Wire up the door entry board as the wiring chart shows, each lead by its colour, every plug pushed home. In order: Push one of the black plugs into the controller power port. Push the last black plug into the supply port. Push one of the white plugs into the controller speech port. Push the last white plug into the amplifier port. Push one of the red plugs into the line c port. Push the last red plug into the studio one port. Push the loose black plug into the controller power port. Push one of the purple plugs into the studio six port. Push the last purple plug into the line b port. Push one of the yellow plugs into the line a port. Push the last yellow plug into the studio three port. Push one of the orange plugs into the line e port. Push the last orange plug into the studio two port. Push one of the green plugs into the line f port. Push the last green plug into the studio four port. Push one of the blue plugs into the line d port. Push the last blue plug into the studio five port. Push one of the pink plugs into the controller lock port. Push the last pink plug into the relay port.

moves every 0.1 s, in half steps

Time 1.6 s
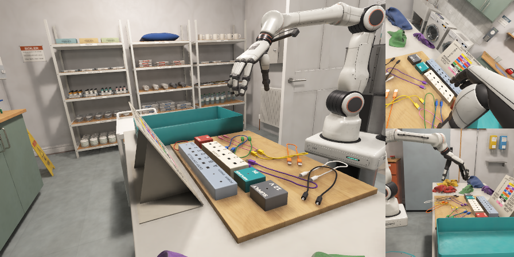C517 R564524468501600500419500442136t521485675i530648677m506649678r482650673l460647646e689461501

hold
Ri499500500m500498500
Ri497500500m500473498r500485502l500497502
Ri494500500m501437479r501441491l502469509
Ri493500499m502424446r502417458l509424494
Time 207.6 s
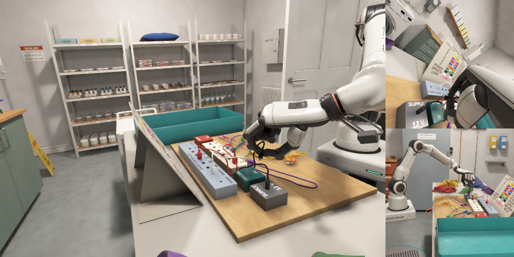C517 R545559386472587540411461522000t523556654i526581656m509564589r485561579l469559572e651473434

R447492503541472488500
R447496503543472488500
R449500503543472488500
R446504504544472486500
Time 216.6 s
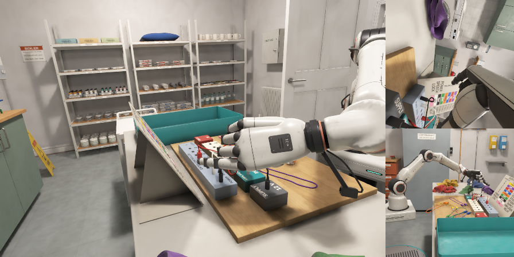C517 R523555376460539583409493460099t522485675i522648676m509562605r486557594l469555585e637492416

Ri500501500
R499496504498500501500t500507501i500489502
R498496508489498503500t500512502i500483502
R496494511479496506500t500516501i500485501
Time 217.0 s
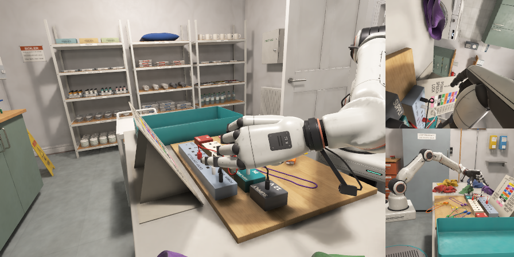C517 R523555377459543580409489460082t522494677i522634678m509562605r486557594l469555585e637490417

R495494515470492510500t500513500i500489500
R494496519461490511500t500510500i500489500
R495494524453490511500t500511500i500489500
R499496525449490509500t500512500i500489500
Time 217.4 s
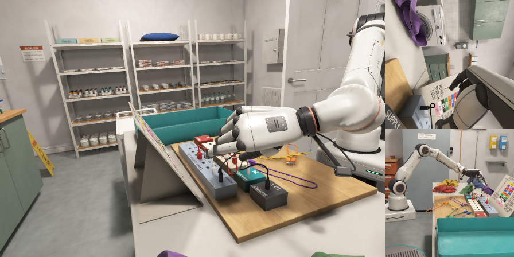C517 R521555379451559564413472459062t522508677i522621678m509562605r486557594l469555585e642480427

R501496525445488508500t500510500i500489500
R500496527444486506500t500510500i500488500
R501496530443488501500t500510500i500488500
R503496530444488498500t500510500i500488500
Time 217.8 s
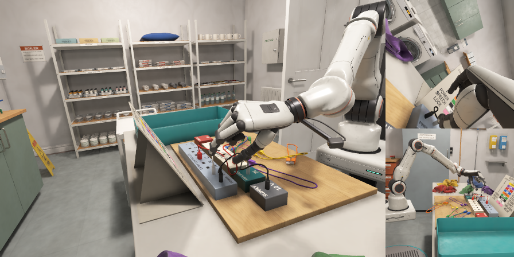C517 R521556383443578526418451469038t522523677i522604678m509562605r486557594l469555585e648470442

R506496529444488493500t500510500i500487500
R508496530445490489500t500510500i500487500
R508496528448492484500t500511500i500488500
R510496528453494481500t500511500i500494500
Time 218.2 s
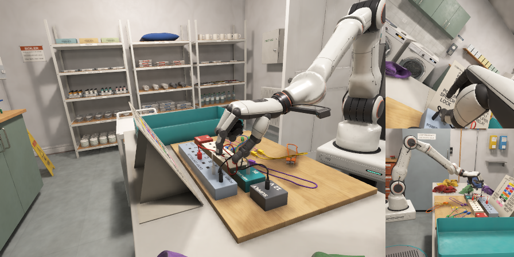C517 R524556386451586488415450484017t522537677i522588679m509562605r486557594l469555585e654465454

R512496529456496478500t500511500i500496500
R513496527461498476500t500506499i501492498m500500499l501501499
R513498525470500474500t500501500i500499500m499500500l501500500
R513498521476502476500t500502499i500499499
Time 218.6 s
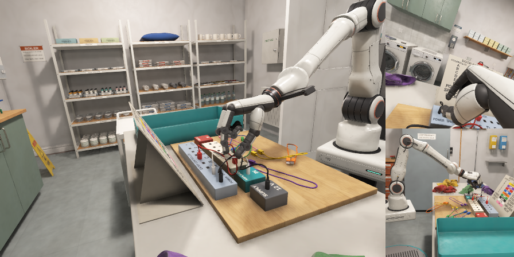C517 R527556390467588465407463495007t522544677i523584678m509562605r486557594l470555585e658463460

R511498520479504479500t500512497i501491497m500500498r500501497l500500498
R507500517486504483500t499503500i499502500m501500500r499500500l500501500
R505502512493504488500t500503500i500498500m500500499r500500499l500500499
R502502507497502495500t500495502i499507502m500500501r500500502l500500501
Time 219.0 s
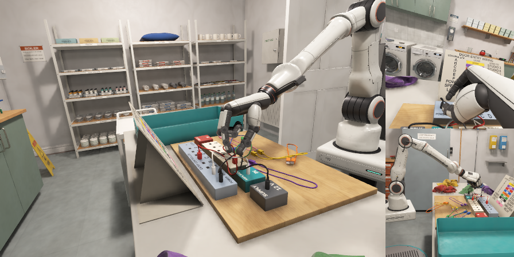C517 R529556393476587457403474501001t521550676i523581677m509562604r486557593l470556584e659463462

hold
Rm500500501
hold
R502498501
hold
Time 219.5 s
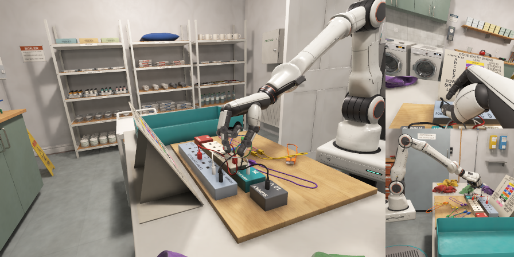C517 R529556393476587457404474501005t521547677i522585678m509562605r486557594l469556585e659463462

hold
hold
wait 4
R503498509494502494500
R506494514486504485500
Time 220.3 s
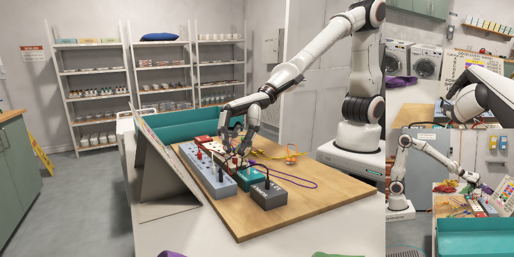C517 R530556393477587456403476502005t521547677i522585678m509562605r486557594l469556585e659463463

R509488519478506476500
R512484522473508471500
R517480526473510466500
R519476527473512465500
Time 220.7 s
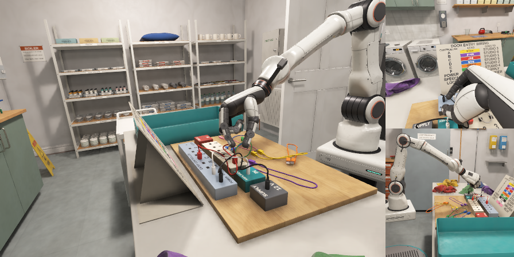C517 R534552397494579439401501512005t521547677i522585678m509562605r486557594l469556585e661462465

R520478525478514464500
R519484520486514464500
R516490517494518467500
R514492517502520467500
